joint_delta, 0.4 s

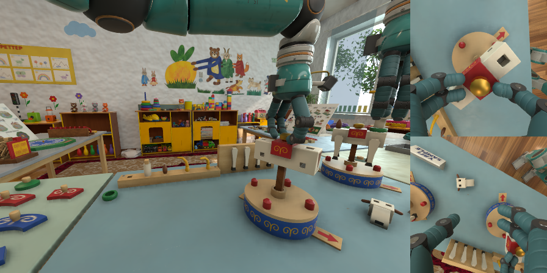R joints 103 80 -62 101 101 -98 -93, 499 -291 243, 0 0 -100, -76 65 0, 55, tips 0 -36 146, 12 35 147, -12 35 147. L joints 118 15 -72 62 -88 93 -106, 511 -124 176, 0 0 -100, -100 -4 0, 34, tips 0 27 130, 12 -25 130, -12 -24 130. Torso joints 413. Base. Head 6 12. Camera 193 10 250, 97 11 -21, 11 -99 0

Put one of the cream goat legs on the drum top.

R500500500500500500500501t500501500i500500500m500500500 L525508514496516524497497t500498500i500501500m500501500 B500500500
